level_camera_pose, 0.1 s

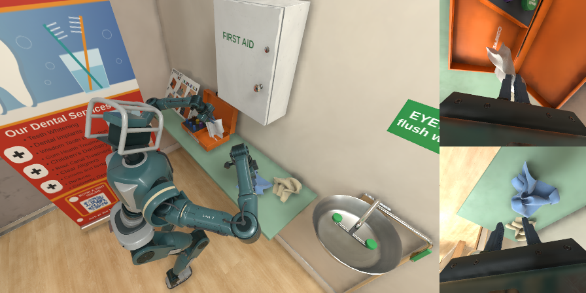R 131 786 597, 34 94 4, -11 0 99, 39. L -71 765 1048, 40 86 31, 58 -50 64, 8. Base. Camera 935, -3 69 73, 100 4 0
R533697399534594504489500599039 L482691512540586531558450564008 B500500500

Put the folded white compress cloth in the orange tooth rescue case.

L482692516544584533563445555004
